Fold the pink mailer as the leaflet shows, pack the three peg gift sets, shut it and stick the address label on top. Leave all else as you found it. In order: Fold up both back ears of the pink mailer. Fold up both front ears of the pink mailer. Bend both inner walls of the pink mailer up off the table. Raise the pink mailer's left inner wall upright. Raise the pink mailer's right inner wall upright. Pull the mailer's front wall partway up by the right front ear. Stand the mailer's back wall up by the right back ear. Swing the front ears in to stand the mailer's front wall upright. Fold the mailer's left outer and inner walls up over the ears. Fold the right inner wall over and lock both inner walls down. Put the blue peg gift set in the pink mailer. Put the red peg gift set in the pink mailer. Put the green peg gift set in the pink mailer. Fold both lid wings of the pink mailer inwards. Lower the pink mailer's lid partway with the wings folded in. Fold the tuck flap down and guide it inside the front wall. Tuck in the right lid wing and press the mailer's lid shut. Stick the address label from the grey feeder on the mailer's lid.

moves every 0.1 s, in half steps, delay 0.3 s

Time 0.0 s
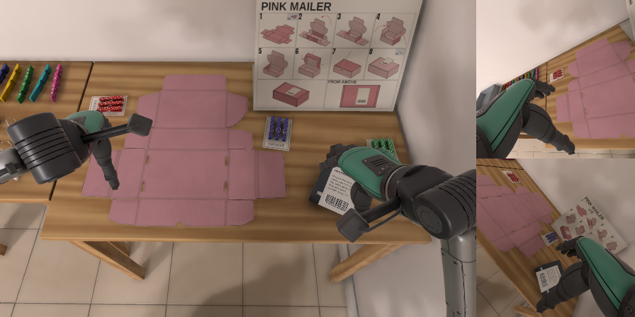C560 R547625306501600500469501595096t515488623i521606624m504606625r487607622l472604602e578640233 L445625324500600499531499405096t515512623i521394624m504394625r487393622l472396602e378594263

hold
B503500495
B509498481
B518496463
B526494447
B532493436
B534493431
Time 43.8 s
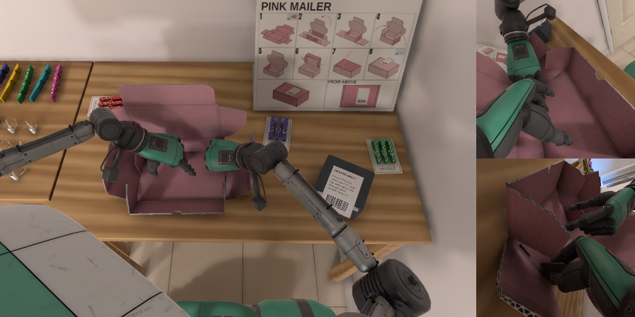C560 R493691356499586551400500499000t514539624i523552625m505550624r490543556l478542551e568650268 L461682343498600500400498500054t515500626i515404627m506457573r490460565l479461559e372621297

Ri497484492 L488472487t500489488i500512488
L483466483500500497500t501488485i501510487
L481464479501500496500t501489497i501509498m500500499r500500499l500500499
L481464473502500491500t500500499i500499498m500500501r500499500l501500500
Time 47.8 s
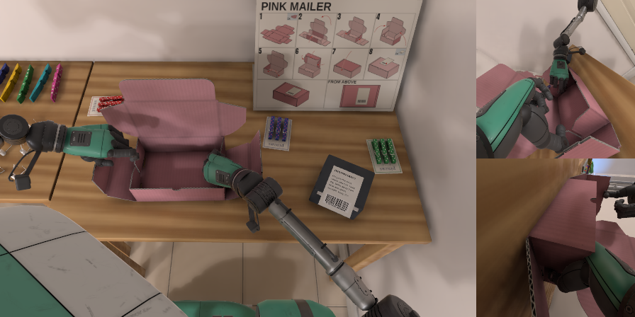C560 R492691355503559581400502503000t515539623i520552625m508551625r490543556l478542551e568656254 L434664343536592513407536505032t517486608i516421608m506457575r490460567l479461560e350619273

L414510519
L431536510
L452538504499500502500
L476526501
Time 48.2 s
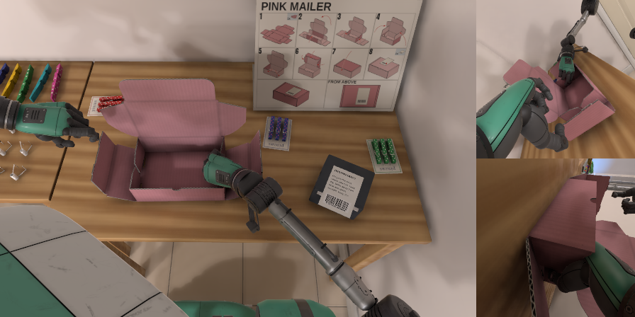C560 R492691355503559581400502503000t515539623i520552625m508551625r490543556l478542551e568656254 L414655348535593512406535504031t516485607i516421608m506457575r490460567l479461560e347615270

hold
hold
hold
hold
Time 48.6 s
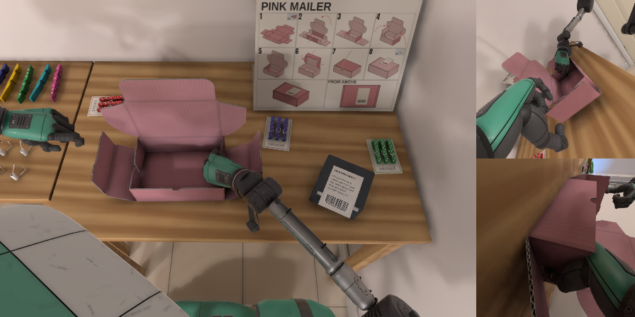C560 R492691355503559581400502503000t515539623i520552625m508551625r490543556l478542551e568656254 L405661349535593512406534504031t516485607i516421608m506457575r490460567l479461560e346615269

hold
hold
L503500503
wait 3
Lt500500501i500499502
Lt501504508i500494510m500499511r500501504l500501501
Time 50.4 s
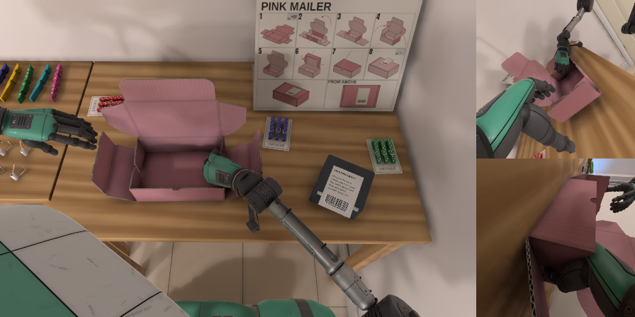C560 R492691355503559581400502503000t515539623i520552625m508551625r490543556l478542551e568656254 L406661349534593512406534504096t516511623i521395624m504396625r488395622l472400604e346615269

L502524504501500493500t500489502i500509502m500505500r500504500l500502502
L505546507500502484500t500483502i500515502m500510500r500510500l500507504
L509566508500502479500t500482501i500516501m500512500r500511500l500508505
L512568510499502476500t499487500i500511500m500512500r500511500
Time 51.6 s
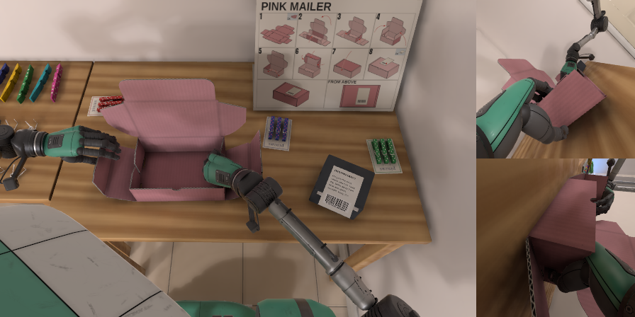C560 R492691355504559581400502503000t515539623i520552625m508551625r490543556l478542551e568656254 L423676351571570509429570508053t515483624i521418626m504413625r488417622l473418611e359637274

L565508492498498521500t501484500i500503500m500501500
L544506495498496530500t502479500i500503500
L532508496497496534500t502476500i500504500l502501500
L527510496499496536500t502475499m500501499
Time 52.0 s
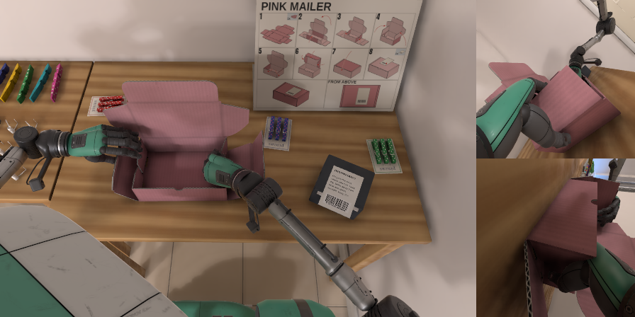C560 R493691355504558581400502503000t515539623i519552625m507551625r490543556l478542551e568656254 L436675350570571510429570509066t514499624i521419626m504417625r488420622l471407608e363643274

L524512497497496537500t503474499l502502501
L521514497497494537500t503474499m500501500l502503501
L518516497499494536500t503473498i500502499m500501500
R505520504 L515518497499494536500t504474498i500503499m500502500l501502501
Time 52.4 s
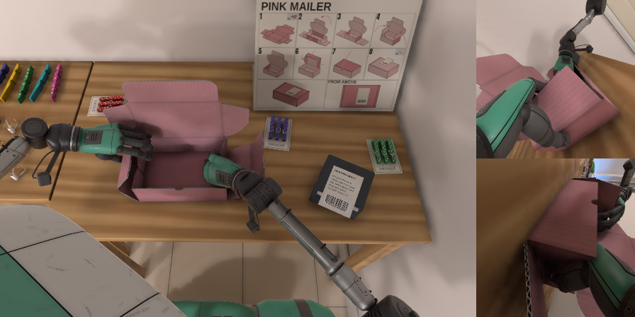C560 R493691355504559581400502503000t515540623i519552625m506550625r490543556l478542551e568656254 L441676350546588511411545506062t513498624i521422626m504418625r488422622l471407608e360636276

L514522499499494536500t504474498i500504500l501507502e505474528
L514528499499494536500t505474498i500503500l501508503
L513532500498494533500t505474498i500503500m500501500l500501500
L511536499497494529500l500505502
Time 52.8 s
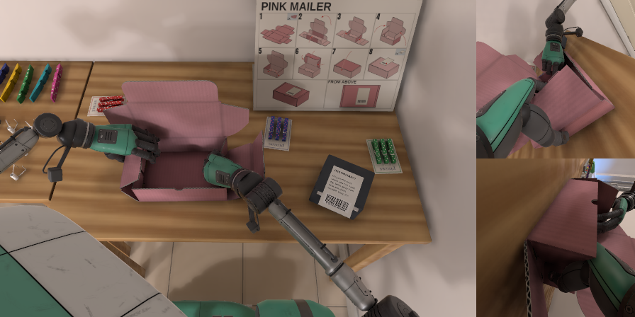C560 R493691355504559581400503503000t515540623i519552625m506550625r490543556l478542551e568656254 L442678350524596513403523503057t512493624i521424625m504419625r488422622l471405607e360632280

L507530498497496516500t504478498i500499500m500499500l500506502
L503520500t504482499
L500518500497496500500t503484499i500498500m500498500l500502501
Lt502484500l500503501
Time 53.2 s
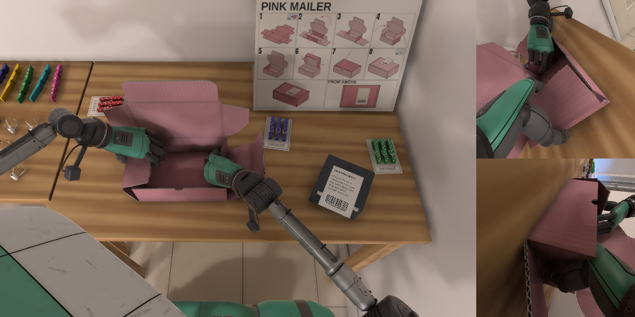C560 R493691355504558581400502503000t515540623i519552625m506550625r490543556l478542551e568656254 L443682350501599513400501501054t514492624i521424625m504420625r488422622l471404607e363629285

hold
Lt501484500i500501500l500502501
Ll500509503
L501514498t502479499i500506500m500502500l500514505
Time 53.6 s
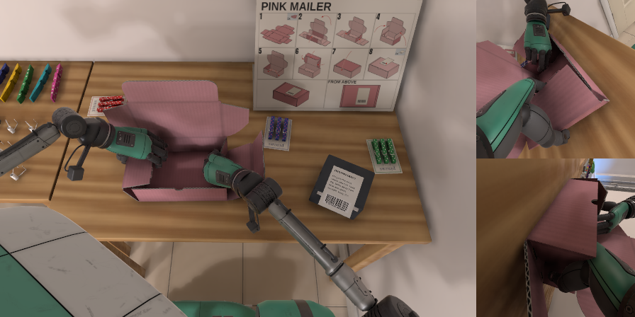C560 R493691355504559581400502503000t515540623i519552625m506550625r490543556l478542551e568656254 L443683351499599513400499501057t515492623i521421625m504419625r488422622l471403606e364629286

L502518494498498499500t503469496i500512499m500505500l500505502
L502524494t504465494i500513498m500505499l500513504
L500530494t504464494i500509498l502506502
L497536495t503463494i500507499l502503501
L495542493l502503501
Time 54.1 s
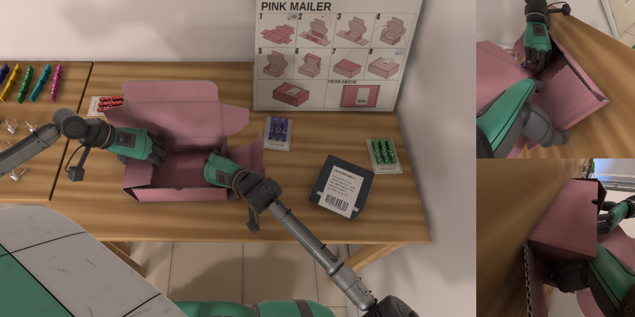C560 R493691355504558581400502503000t515540623i519552625m506550625r490543556l478542551e568656254 L443683350500599513400499501053t514492623i521426625m504421625r488422622l470402606e363629286

L497544495l501503501
L497540495l501503502
L496526499t503469493i500512499m500504500r500504500l500503501
L493530499l500503501
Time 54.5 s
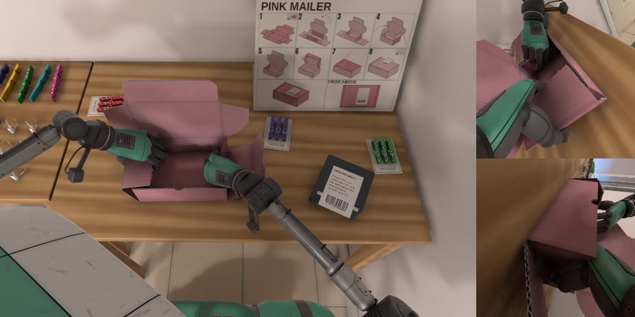C560 R493691355504558581400502503000t515540623i519552625m506550625r490543556l478542551e568656254 L442687350499599513400499501043t515484623i521426624m504424624r488422622l472402606e364630285

L493530499r500505499l500499500
L493532499r500505499l500510503
L491532498
L490532499l500507503
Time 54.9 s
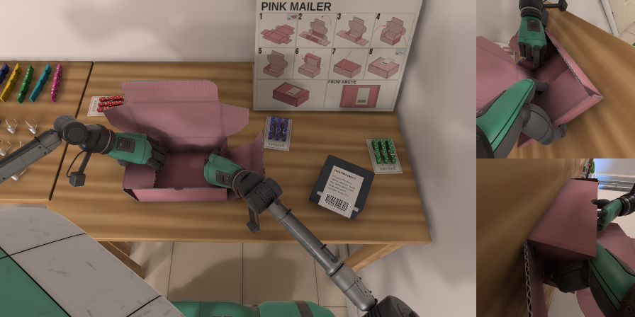C560 R493691355504558581400502503000t515540623i519552625m506551625r490543556l478542551e568656254 L442688350500599513400500500040t514481623i521425624m504426624r488423622l473404606e363630285

L487532500l500508503
hold
Ll500501500
hold
Ll500508503
hold
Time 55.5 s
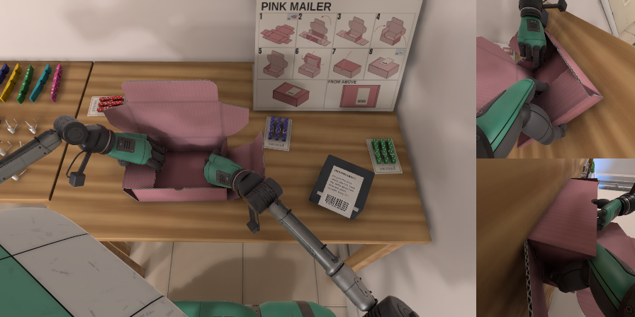C560 R493691355504559581400502503000t515540623i519552625m506551625r490543556l478542551e568656254 L441688350500599513400500500039t514480623i521425624m504428624r488424621l472404606e363630285

hold
Ll500501501
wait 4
L496520499t501485497i500507499r500502500l500501501
L503510500t501500500i500501500r500501500l500501500
L507502501t500501500i500499500m500499500r500499500l500499500
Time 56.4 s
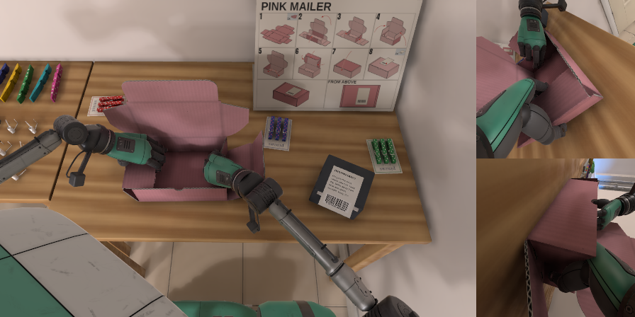C560 R493691355504559581400502503000t515540623i519552625m506551625r490543556l478542551e568656254 L441688350500599513400500500039t515480623i521425624m504428624r488424621l472402606e363630285

L509496502t500501500i500498500m500498500r500498500l501500500
L509494502t501500500i500497500m500497500r500497500l500499500
L509494502t501500500i500497500m500496500r500497500l500497499
L509496502t500506501i500490501m500490501r500491500l500495497
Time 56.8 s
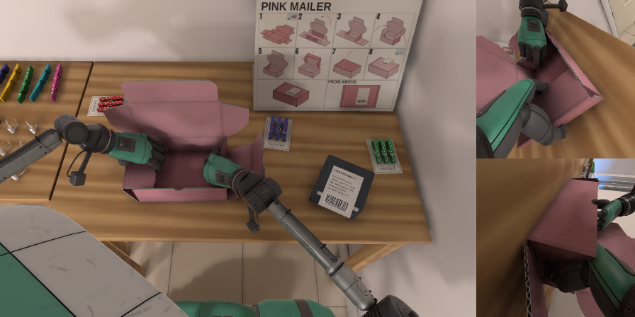C560 R492691355504558581400502503000t515540623i519552625m506550625r490543556l478542551e568656254 L442687350500599512400500500044t514484623i521424624m504427624r488423621l472402605e364630285

L509498502t500513501i500485501m500485501r500487500l500495497
L509498502t500519500i500480500m500481501r500485500l500495497
L509496502t501520499i500485500m500482500r500484500l499495497
L509494502498500499500t501517497i500493501m500487500l499495497
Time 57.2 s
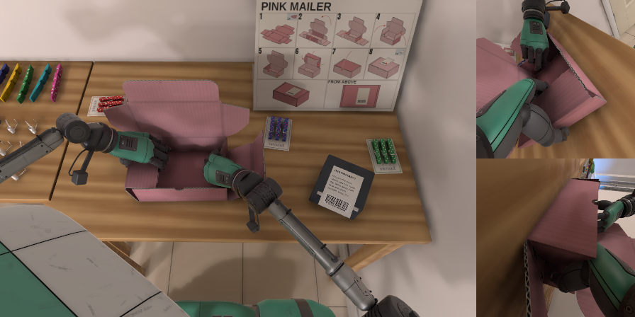C560 R493691355504558581400502503000t515540623i519552625m506550625r490543556l478542551e568656254 L444686350500599512400500500057t515490624i521416625m504420624r488417621l473399604e364630286

L506492502500500497500t501511497l499495497
L506490502499500492500t501504498i500500501r500498500
L504486501500502487500l499500500
L504480501501502480500t500496501l500502501
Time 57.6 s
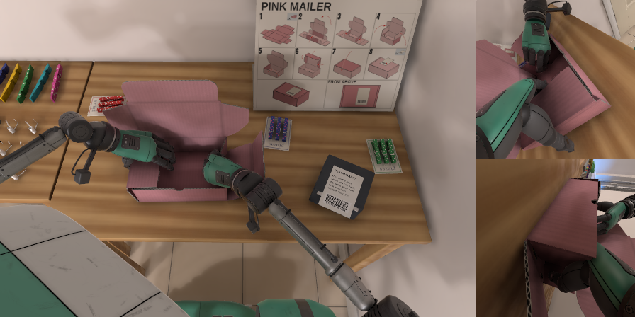C560 R493691355504558581400502503000t515540623i519552625m506551625r490543556l478542551e568656254 L446685350501599512400501500096t516513622i521398625m504399625r488399622l472396602e365630286

L503476503501504474500t500494502
L502476501499504467500t500492502e487508481
L498478499498504462500t500491502l500501501
L494480500500504460500t500491502
